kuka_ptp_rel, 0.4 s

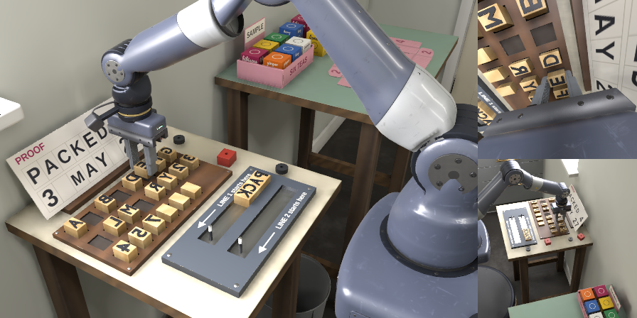R joints -6 54 65 0 61 -83, 614 61 36, 0 -1 -100, 100 0 0, 33. Torso joints 459. Base. Camera 37 655 607, 42 -71 -57, -86 -50 -1

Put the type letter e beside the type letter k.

PTP_REL {A1 -0.64, A2 -8.61, A3 12.25, A4 -0.01, A5 -3.63, A6 0.67}
GRIP(24.9)
